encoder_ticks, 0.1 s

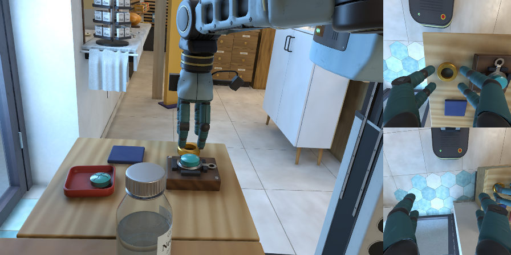R joints 100 26 -85 104 101 -96 -11, 410 -39 184, 0 0 -100, 0 100 0, 112, tips 19 -66 131, 19 66 131, -19 66 131, -19 -66 131. L joints 95 53 -106 115 -92 78 156, 426 192 40, 0 0 -100, -9 100 0, 44, tips 18 30 131, 19 -30 131, -19 -30 131, -19 29 131. Torso joints 709. Base. Camera 441 776 299, -2 -92 -38, -100 -1 8
3191,2344,1075,3237,3202,951,1928,112,19,-66,131,19,66,131,-19,66,131,-19,-66,131,3132,2654,841,3354,1000,2932,3827,44,18,30,131,19,-30,131,-19,-30,131,-19,29,131,709,0,0,2048

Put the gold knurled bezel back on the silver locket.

3191,2344,1075,3236,3202,951,1928,112,19,-66,131,19,66,131,-19,66,131,-19,-66,131,3113,2647,832,3344,982,2914,3861,43,18,30,131,19,-30,131,-19,-29,131,-19,29,131,709,0,0,2048
